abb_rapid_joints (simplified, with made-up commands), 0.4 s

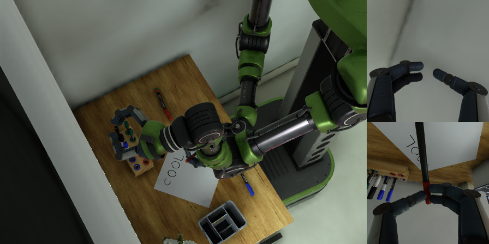R joints -58 -2 98 -62 -93 -46, 452 58 136, 66 15 -74, -37 92 -14, 4, tips 0 -11 128, 12 10 131, -12 10 131. L joints -7 50 124 -1 -107 -86, 660 70 708, 66 -70 -27, 64 71 -30, 17, tips 0 18 130, 12 -16 131, -12 -16 131. Torso joints 677. Base. Camera 680 572 1962, -14 -33 -93, -91 40 -1
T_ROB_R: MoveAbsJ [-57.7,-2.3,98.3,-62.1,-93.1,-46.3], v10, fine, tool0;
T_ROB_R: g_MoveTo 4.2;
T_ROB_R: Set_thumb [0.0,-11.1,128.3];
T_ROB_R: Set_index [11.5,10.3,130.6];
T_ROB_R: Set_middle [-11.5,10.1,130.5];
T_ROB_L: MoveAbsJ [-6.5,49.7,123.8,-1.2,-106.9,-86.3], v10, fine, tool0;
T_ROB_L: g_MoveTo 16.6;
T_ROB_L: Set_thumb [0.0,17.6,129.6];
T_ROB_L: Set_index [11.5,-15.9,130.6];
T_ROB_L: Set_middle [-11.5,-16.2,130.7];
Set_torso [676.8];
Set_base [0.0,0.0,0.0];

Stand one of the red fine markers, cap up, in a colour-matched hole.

T_ROB_R: MoveAbsJ [-45.5,-4.1,99.2,-65.9,-89.5,-30.9], v300, fine, tool0;
T_ROB_R: g_MoveTo 0.0;
T_ROB_R: Set_thumb [0.0,-6.9,125.9];
T_ROB_R: Set_index [11.5,6.4,127.6];
T_ROB_R: Set_middle [-11.5,5.3,127.8];
T_ROB_L: g_MoveTo 16.8;
T_ROB_L: Set_thumb [0.0,17.9,129.6];
T_ROB_L: Set_index [11.5,-15.5,130.6];
T_ROB_L: Set_middle [-11.5,-16.3,130.6];
